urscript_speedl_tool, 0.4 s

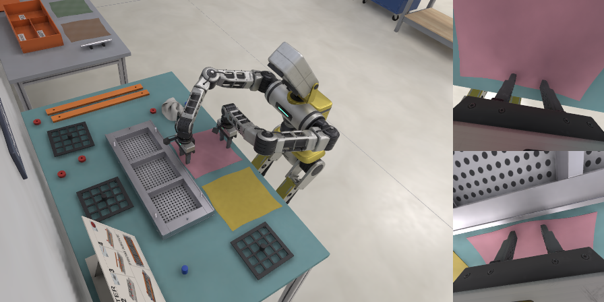R -80 1253 1114, 1 100 0, -54 0 84, 50. L 112 1253 1233, 0 100 0, -55 0 84, 50. Base. Camera 1267, 7 73 68, 100 -9 0

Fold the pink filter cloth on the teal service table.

speedl(in_tool([0.000, -0.001, 0.007, 0.00, 0.00, 0.00]), a=5) # right
rq_move(139) # right
speedl(in_tool([0.000, 0.000, 0.008, 0.00, 0.00, 0.00]), a=5) # left
rq_move(139) # left
set_base([0.000, 0.000, 0.000])
